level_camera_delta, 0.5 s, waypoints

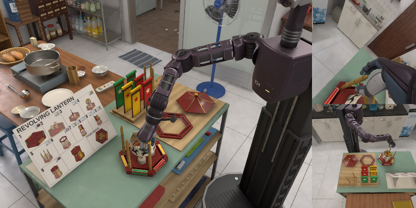R -32 873 812, 4 100 8, -60 9 -79, 28, tips 13 19 105, 20 60 105, 6 59 105, -9 34 53, -17 31 48. Base. Camera 1049, 0 62 78, 100 0 0

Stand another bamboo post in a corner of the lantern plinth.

R498459518500503500502t500499500i500501500m500501500r500500502l500501501 B500500500
